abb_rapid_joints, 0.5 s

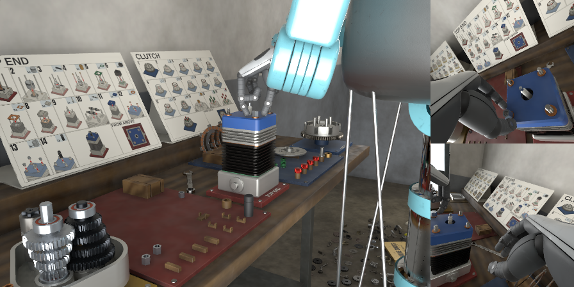R joints 50 4 -28 35 79 -71 -54, 515 -29 211, -32 39 -86, 52 84 19, 21, tips 15 29 125, 21 65 125, 4 65 125. L joints 14 7 -45 109 -26 -115 85, 366 129 203, 0 0 -100, -62 -79 0, 11, tips 15 -28 124, 15 -66 125, 7 -43 74. Torso joints 513. Base. Camera -311 704 340, 80 -55 -23, -57 -82 -1
T_ROB_R: MoveAbsJ [49.8,3.6,-27.7,35.1,79.0,-71.2,-53.5], vmax, fine, tool0;
T_ROB_R: g_MoveTo 20.9;
T_ROB_R: Set_thumb [15.0,28.7,124.6];
T_ROB_R: Set_index [20.8,64.7,125.0];
T_ROB_R: Set_middle [4.2,64.6,125.0];
T_ROB_L: MoveAbsJ [13.7,6.9,-45.3,109.5,-25.6,-115.0,85.0], vmax, fine, tool0;
T_ROB_L: g_MoveTo 11.5;
T_ROB_L: Set_thumb [15.4,-28.2,124.4];
T_ROB_L: Set_index [15.1,-66.3,125.4];
T_ROB_L: Set_middle [6.7,-43.0,73.9];
Set_torso [513.0];
Set_base [0.0,0.0,0.0];

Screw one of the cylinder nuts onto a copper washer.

T_ROB_R: MoveAbsJ [49.8,3.6,-27.6,34.9,79.1,-71.2,-53.6], vmax, fine, tool0;
T_ROB_R: g_MoveTo 20.7;
T_ROB_R: Set_thumb [15.5,29.3,124.3];
T_ROB_R: Set_index [20.8,64.7,124.9];
T_ROB_R: Set_middle [4.2,64.8,125.1];
T_ROB_L: MoveAbsJ [13.4,8.2,-45.9,110.7,-24.6,-113.6,83.2], vmax, fine, tool0;
T_ROB_L: g_MoveTo 0.9;
T_ROB_L: Set_thumb [15.1,-35.8,124.5];
T_ROB_L: Set_index [15.7,-57.7,125.6];
T_ROB_L: Set_middle [6.6,-42.7,73.4];
Set_base [0.1,-0.1,0.0];
